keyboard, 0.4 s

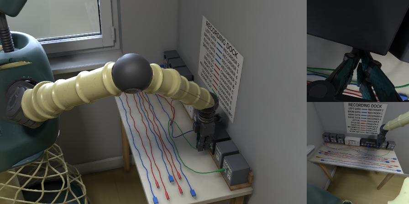R 213 1081 1175, 0 100 0, 26 0 -97, 8. Base. Camera 1904, 0 59 81, 100 0 0

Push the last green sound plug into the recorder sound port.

> d8 f1 w2 x4
